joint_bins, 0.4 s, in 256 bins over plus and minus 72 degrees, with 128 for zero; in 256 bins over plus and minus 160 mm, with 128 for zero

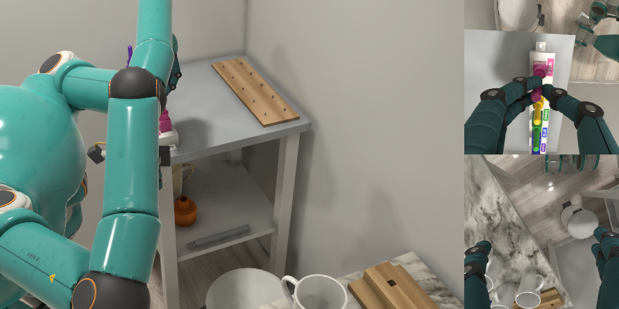R joints 123 75 -37 127 130 -115 4, 331 -184 191, 0 0 -100, 0 100 0, 126, tips 0 -75 146, 12 74 147, -12 74 147. L joints 153 -18 81 137 -129 -104 -71, 304 287 153, 0 -1 -100, -91 -41 1, 0, tips 0 7 145, 12 -7 146, -12 -10 146. Torso joints 311. Base. Camera 467 -889 847, 1 80 -60, 100 0 2

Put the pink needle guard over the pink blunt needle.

128 128 128 128 128 128 128 255 128 128 128 128 128 128 128 128 128 127 127 129 130 129 129 127 0 128 128 128 128 128 128 128 128 128 128 128 128 128
